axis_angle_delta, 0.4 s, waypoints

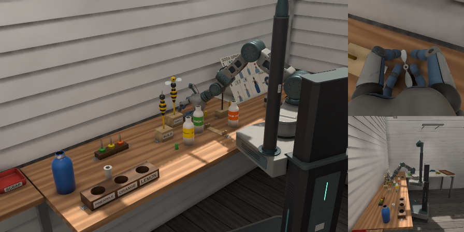R 647 224 33, 59 48 -65, 9 -84 -54, 40, tips 0 -30 158, 29 0 157, 0 29 158, -30 0 157. Base. Camera -1090 977 859, 85 -34 -41, -38 -92 -3

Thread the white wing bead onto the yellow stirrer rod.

position: 0.0 -0.1 -0.5; gripper: 3.4; thumb: 0.0 0.6 -0.1; index: -0.4 0.0 0.0; middle: 0.0 -0.5 0.0; ring: 0.4 0.0 0.0
base: 0.0 0.0 0.0
